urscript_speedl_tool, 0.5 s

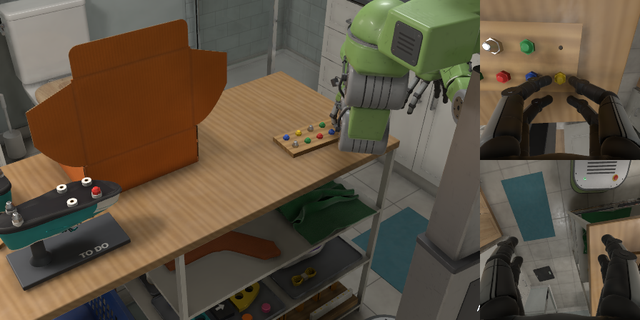R 593 870 1509, 0 100 0, -88 0 -47, 126, tips 18 -74 147, 18 74 147, -18 74 147, -18 -74 147. L 355 944 1483, 1 100 -2, 85 0 52, 24, tips 18 20 147, 18 -20 146, -18 -20 146, -18 20 147. Base. Camera 982, 1 59 81, 100 -1 0

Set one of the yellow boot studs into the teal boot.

speedl(in_tool([0.001, 0.000, 0.000, 0.00, 0.00, 0.00]), a=5) # right
rq_move(0) # right
set_thumb([0.000, 0.000, 0.000]) # right
set_index([0.000, 0.000, 0.000]) # right
set_middle([0.000, 0.000, 0.000]) # right
set_ring([0.000, 0.000, 0.000]) # right
speedl(in_tool([0.000, 0.000, 0.017, 0.01, 0.00, 0.00]), a=5) # left
rq_move(226) # left
set_thumb([0.000, -0.010, 0.000]) # left
set_index([0.000, 0.009, 0.000]) # left
set_middle([0.000, 0.009, 0.001]) # left
set_ring([0.000, -0.012, 0.000]) # left
set_base([0.000, 0.000, 0.000])
